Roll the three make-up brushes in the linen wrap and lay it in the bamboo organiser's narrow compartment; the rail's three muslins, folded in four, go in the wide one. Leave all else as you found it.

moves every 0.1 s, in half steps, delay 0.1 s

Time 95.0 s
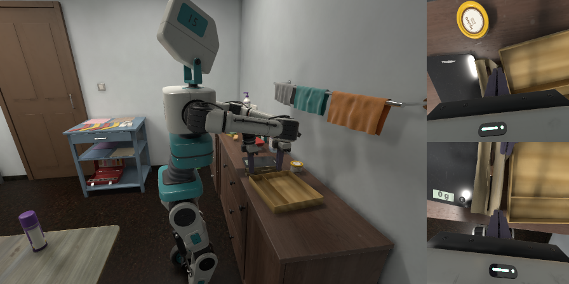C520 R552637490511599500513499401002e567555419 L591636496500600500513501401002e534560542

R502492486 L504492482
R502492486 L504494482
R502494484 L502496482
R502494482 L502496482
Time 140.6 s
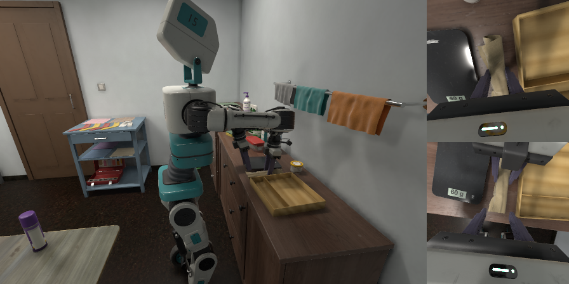C520 R547632495526596503513500401065e566549430 L576647498490599499513500401041e531567551

hold
hold
L500502500
hold
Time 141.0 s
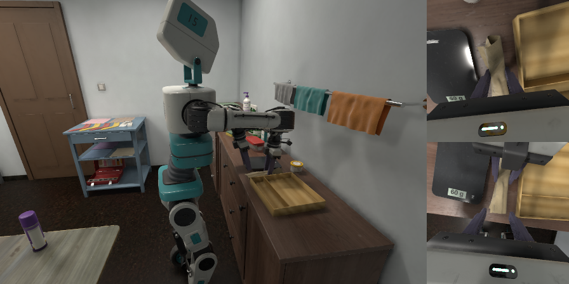C520 R547632495526596503513500401065e566549430 L576647498490599499513500401041e531567550

hold
hold
hold
hold
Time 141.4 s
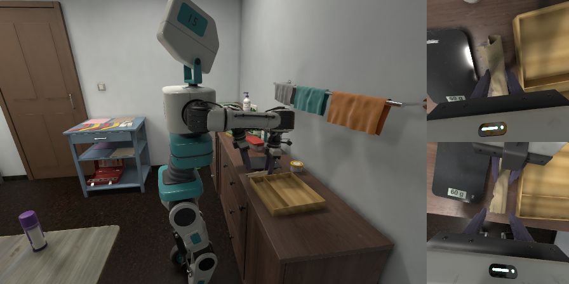C520 R547632495526596503513500401065e566549430 L576647498490599499513500401041e531567550

hold
hold
hold
hold
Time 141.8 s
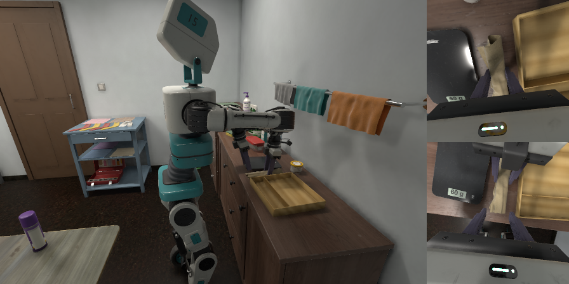C520 R547632495526596503513500401065e566549430 L576647498489599499513500401041e531567550

hold
hold
hold
hold
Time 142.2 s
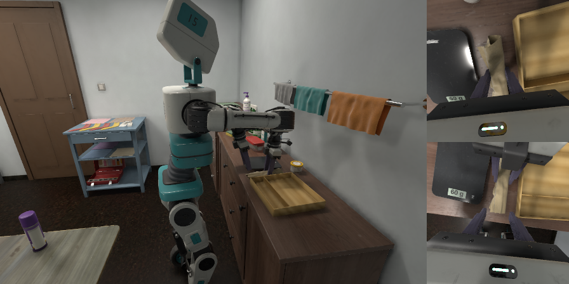C520 R547632495526596503513500401065e566549430 L576647498489599499513500401041e531567550

hold
hold
hold
hold
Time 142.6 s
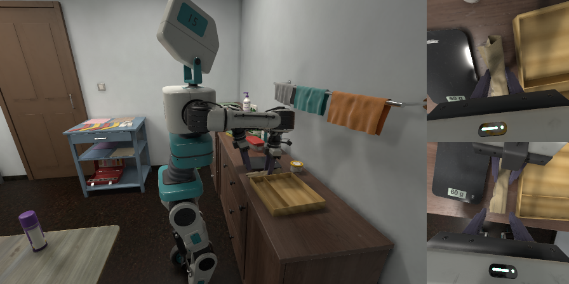C520 R547632495526596503513500401065e566549430 L576647498490599499513500401041e531567550

hold
hold
hold
hold
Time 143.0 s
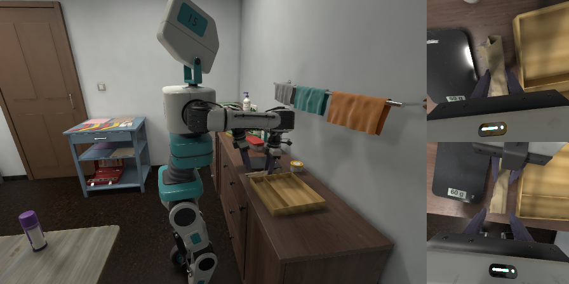C520 R547632495526596503513500401065e566549430 L576647498489599499513500401041e531567550

hold
hold
hold
hold
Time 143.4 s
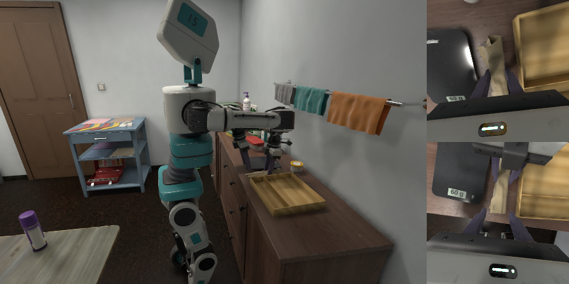C520 R547632495526596503513500401065e566549430 L576647498489599499513500401041e531567550

hold
hold
hold
hold
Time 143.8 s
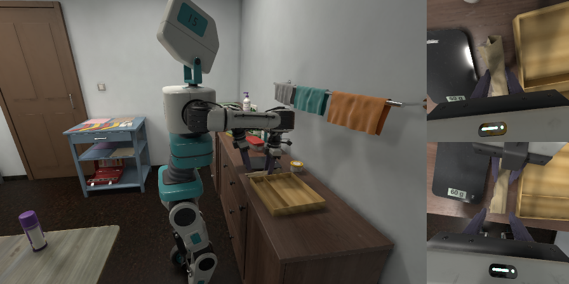C520 R547632495526596503513500401065e566549430 L576647498489599499513500401041e531567550

hold
hold
hold
hold
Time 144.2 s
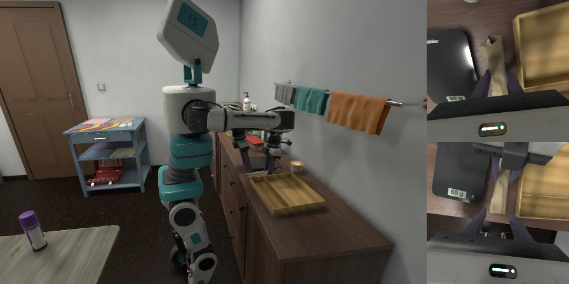C520 R547632495526596503513500401065e566549430 L576647498490599499513500401041e531567550

hold
hold
hold
hold
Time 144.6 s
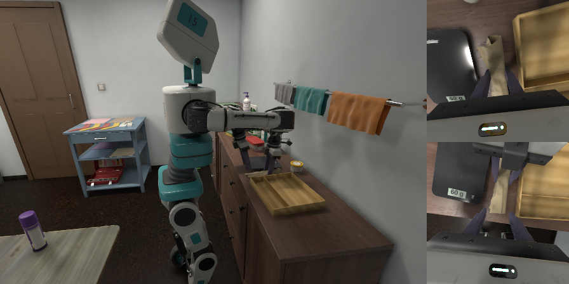C520 R547632495526596503513500401065e566549430 L576647498489599499513500401041e531567550

hold
hold
hold
hold
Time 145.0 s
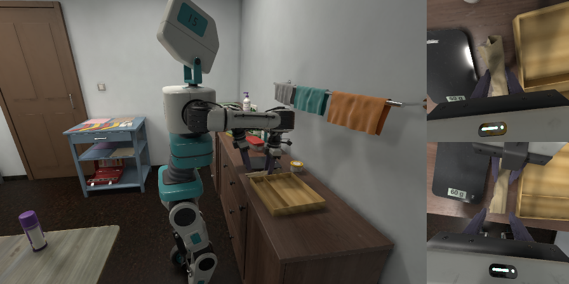C520 R547632495526596503513500401065e566549430 L576647498490599499513500401041e531567551

hold
hold
hold
hold
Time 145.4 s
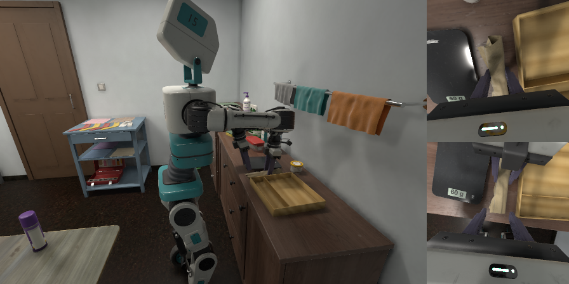C520 R547632495526596503513500401065e566549430 L576647498489599499513500401041e531567550

hold
hold
hold
hold
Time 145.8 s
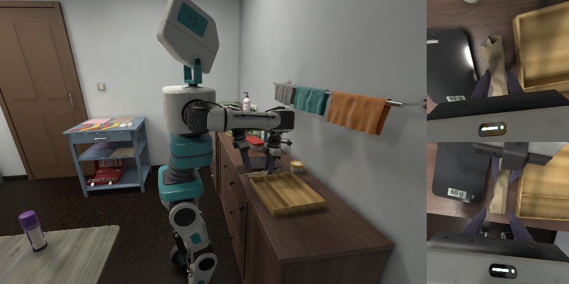C520 R547632495526596503513500401065e566549430 L576647498489599499513500401041e531567550

hold
hold
hold
hold
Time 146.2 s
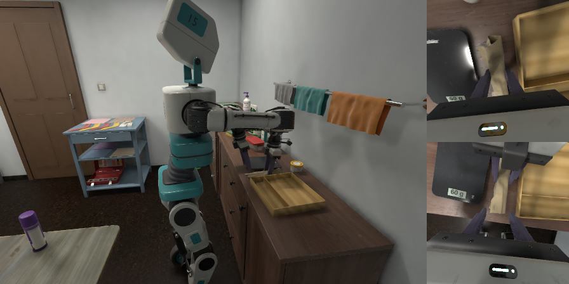C520 R547632495526596503513500401065e566549430 L576647498489599499513500401041e531567550

hold
hold
hold
hold
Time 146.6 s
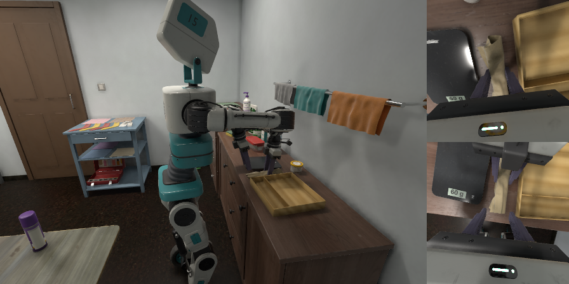C520 R547632495526596503513500401065e566549430 L576647498489599499513500401041e531567550

hold
hold
hold
hold
hold
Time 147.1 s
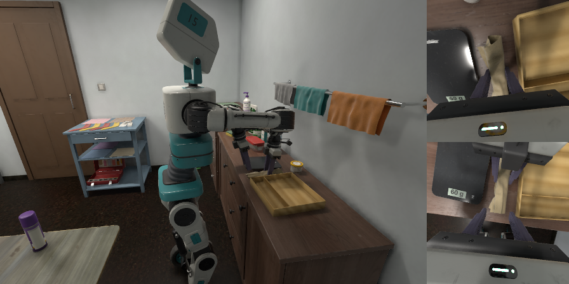C520 R547632495526596503513500401065e566549430 L576647498489599499513500401041e531567550

hold
hold
hold
hold
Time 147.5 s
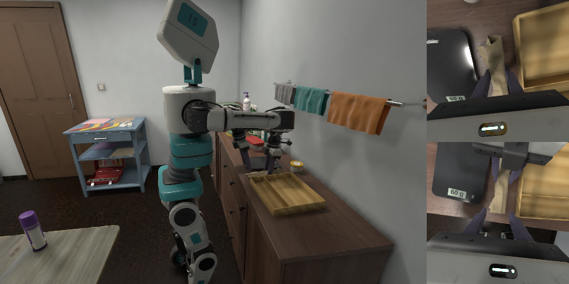C520 R547632495526596503513500401065e566549430 L576647498490599499513500401041e531567550

hold
hold
hold
hold
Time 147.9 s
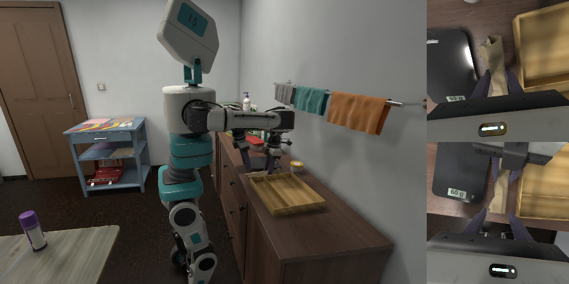C520 R547632495526596503513500401065e566549430 L576647498490599499513500401041e531567551

hold
hold
hold
hold
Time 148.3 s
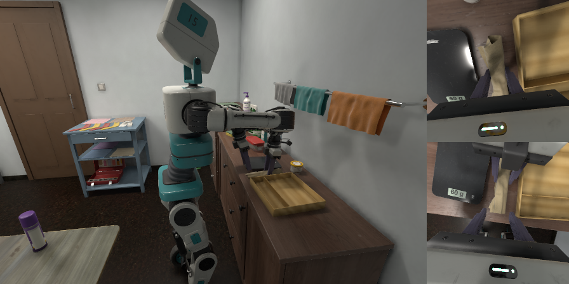C520 R547632495526596503513500401065e566549430 L576647498489599499513500401041e531567551

hold
hold
hold
hold
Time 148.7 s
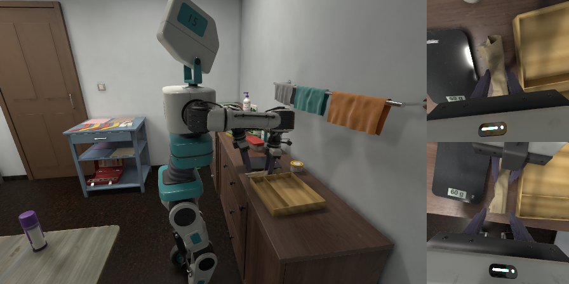C520 R547632495526596503513500401065e566549430 L576647498490599499513500401041e531567550

hold
hold
hold
hold
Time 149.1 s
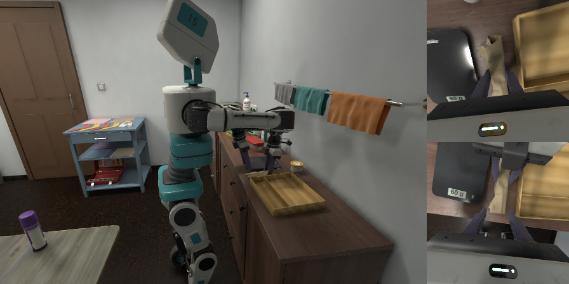C520 R547632495526596503513500401065e566549430 L576647498489599499513500401041e531567550

hold
hold
hold
hold
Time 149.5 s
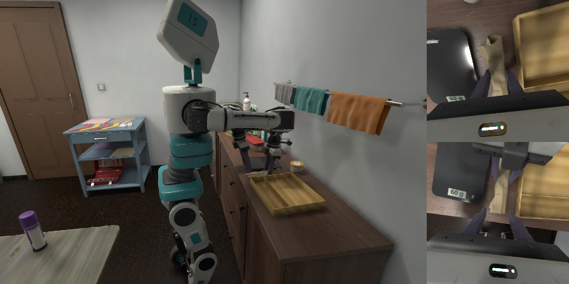C520 R547632495526596503513500401065e566549430 L576647498490599499513500401041e531567550

hold
hold
hold
hold
hold
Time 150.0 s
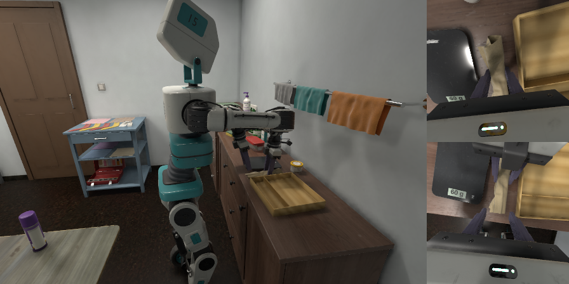C520 R547632495526596503513500401065e566549430 L576647498489599499513500401041e531567550

hold
hold
hold
hold
hold
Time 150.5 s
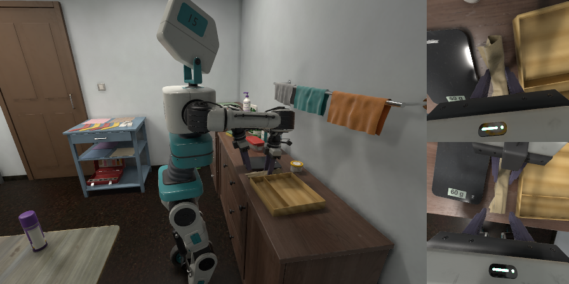C520 R547632495526596503513500401065e566549430 L576647498489599499513500401041e531567550

hold
hold
hold
hold
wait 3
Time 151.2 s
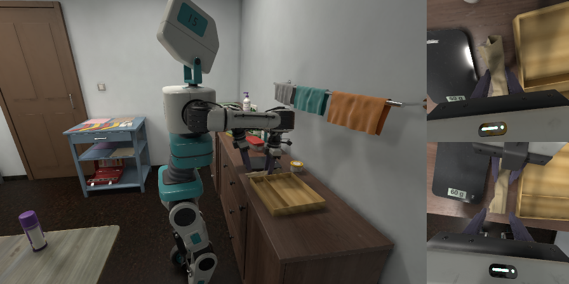C520 R547632495526596503513500401065e566549430 L576647498489599499513500401041e531567550

hold
hold
hold
hold
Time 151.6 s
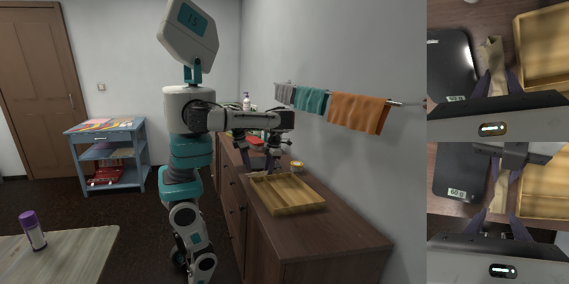C520 R547632495526596503513500401065e566549430 L576647498489599499513500401041e531567551

hold
hold
hold
hold
R500486484
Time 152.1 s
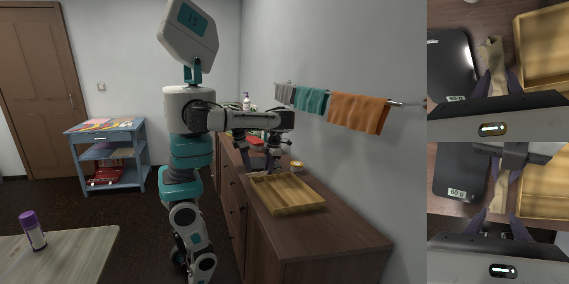C520 R547632495526596503513500401065e566549430 L576647498490599499513500401041e531567551

R500470468500500500495
R499458456
R502452448500502500500 L500500500
R506456446504510500500 L500492500
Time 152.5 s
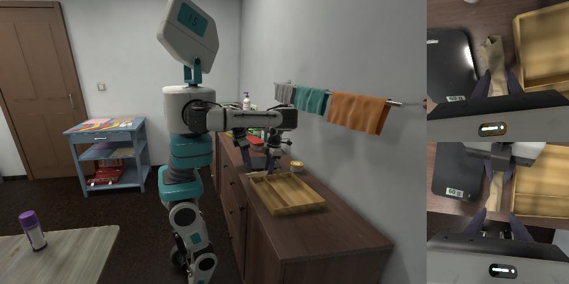C520 R547624488526596504513500401061e567544420 L576647498490599499513500401041e531567551

R508462445508520499496 L500484498
R512464445510524497500 L500476498
R514466445510526497496 L500474500500500500505
R514468445510526497500 L500472500
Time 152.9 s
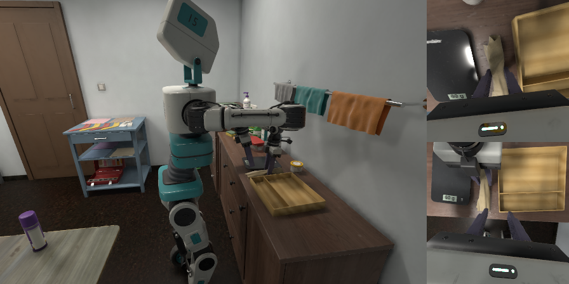C520 R549615475528596507498508400052e566540404 L576643498490599499513500401036e531565552

R516468445512526497496 L500470500500502500500e502494502
R520468448512524499500 L498470498500504500500
R516478466506518499500 L496476500500504502496
R506492487 L498486500
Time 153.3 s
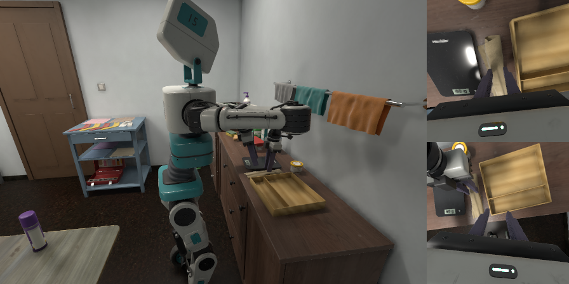C520 R553608464531594510480517404049e561538388 L576637498490599499511500401028e531563553

L500496502500500500496
hold
R500500500500500500497 L500500500500500500496
hold
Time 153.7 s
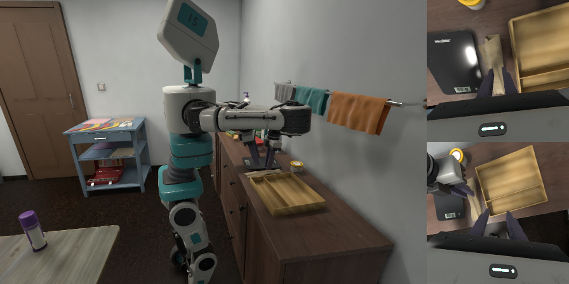C520 R553608463532594509478517404049e561538388 L576636498490599499511500401020e531563553

L500500500500500500496
hold
L500500500500500500496
hold
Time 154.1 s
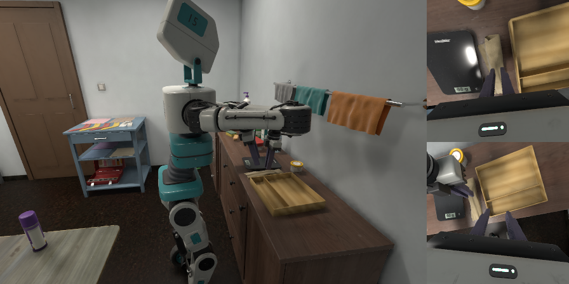C520 R553608463532594509478517404046e561538388 L576636498490599499511500401012e531563553

L500500500500500500497
hold
L500500500500500500497
hold
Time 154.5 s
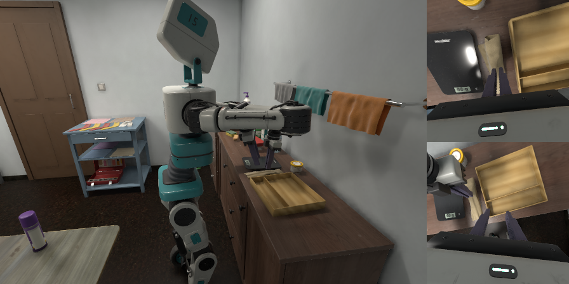C520 R553608463532594509478517404046e561538388 L576636498490599499511500401000e531563553

L500500500500500500536
L496502500500500496500
L492504501501498494540
L490508503501498492540
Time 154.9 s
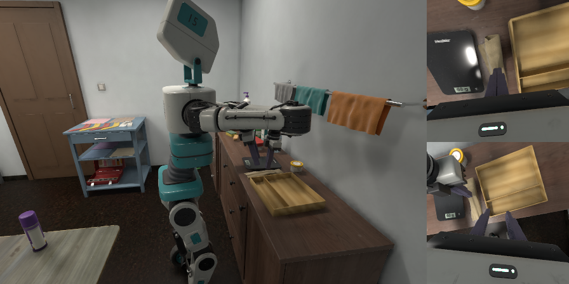C520 R553608463532594509478517404046e561538388 L575636498491600499511500401000e531563555

L490508501501498490540
L490506501501498492540
L494506501500498496530
L496508500500500498500
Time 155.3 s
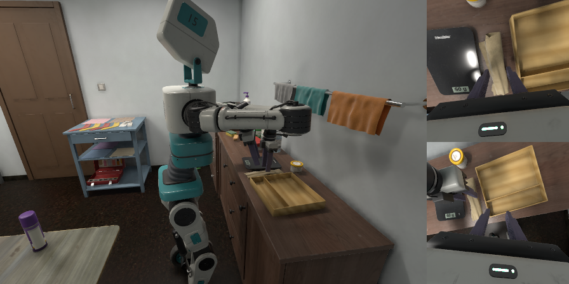C520 R553608463532594509478517404046e561538388 L573637498498600500513500401069e529564558

L496512500500500498500
L494516499500500498500
L496520502500500498500
L498522500
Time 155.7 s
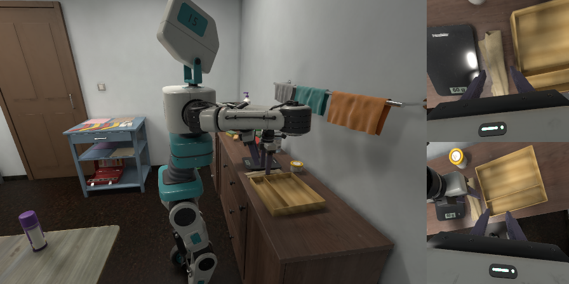C520 R553608463532594509478517404046e561538388 L572640498499600500513500401070e529566559

L498522500
L500522500
L502520500
L500516500
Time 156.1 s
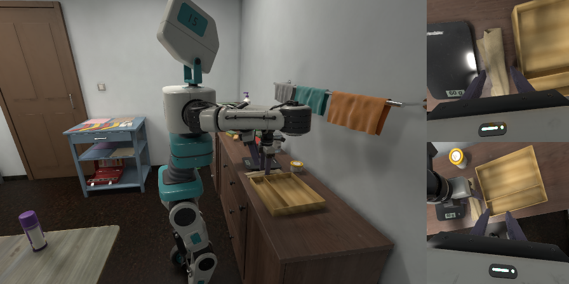C520 R553608463532594509478517404046e561538388 L572645498499600500513500401070e528568558

L500510500500500498485
L500506498
L500502498500500500474
L500500498
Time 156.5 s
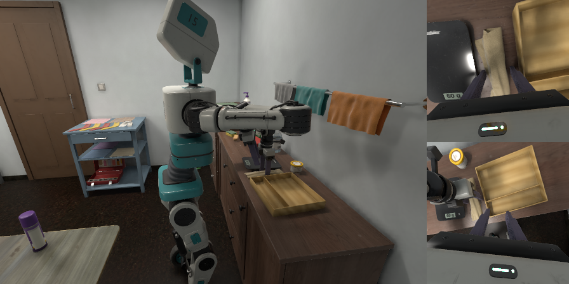C520 R553608463532594509478517404046e561538388 L572647498500600500513500401067e528569558

L500500496500500500460
L500500496500500500490
L500504500500500500490
L500504500500500500490
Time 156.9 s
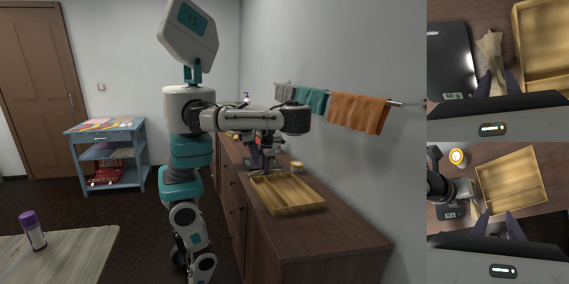C520 R553608463532594509478517404046e561538388 L572647497500600500513500401036e528569557

L500502500500500500490
L500502500500500500490
L500504500500500500490
L500504500500500500490
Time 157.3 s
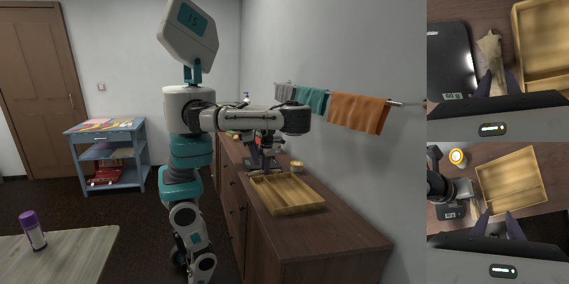C520 R553608463532594509478517404046e561538388 L572647497500600500513500401035e528569557

L500504500500500500490
hold
hold
L500506502500500500490
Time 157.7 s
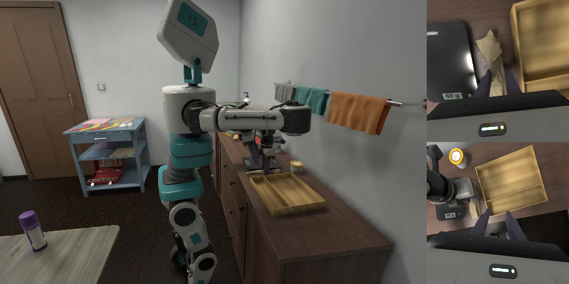C520 R553608463532594509478517404046e561538388 L572647497500600500513500401027e528569557

L500500500500500500490
L500498500500500500490
L500500500500500500490
L500500500500500500490
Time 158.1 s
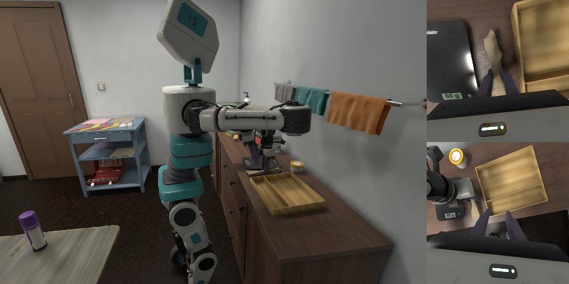C520 R553608463532594509478517404046e561538388 L572647497500600500513500401027e528569557

L500500500500500500490
L500500500
hold
hold
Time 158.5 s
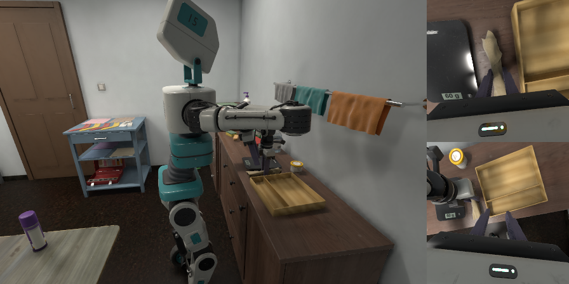C520 R553608463532594509478517404046e561538388 L572647497500600500513500401028e528569557

hold
hold
hold
hold
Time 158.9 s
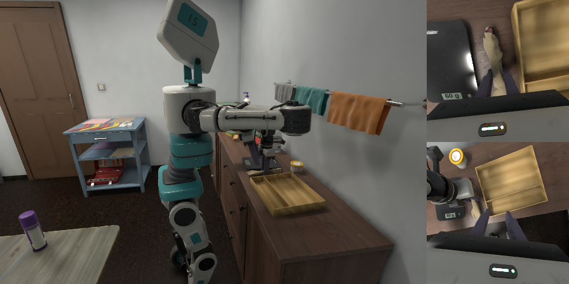C520 R553608463532594509478517404046e561538388 L572647497500600500513500401028e528569557

hold
hold
hold
hold
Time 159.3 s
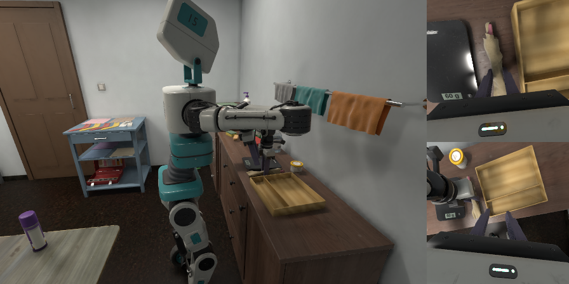C520 R553608463532594509478517404046e561538388 L572647497500600500513500401029e528569557

hold
hold
hold
hold
